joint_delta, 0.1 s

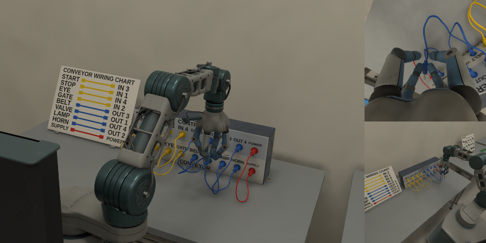R joints 97 -88 34 70 -1 76 -4, 498 -237 975, 0 0 -100, 100 -8 0, 27, tips 0 -27 158, 26 0 158, 0 19 159, -19 0 160. Torso joints 566. Base. Camera -749 -604 1625, 86 33 -38, 37 -93 5

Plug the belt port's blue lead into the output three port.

R455541539426500537306485i501500500m500486493r514500493 B500500500
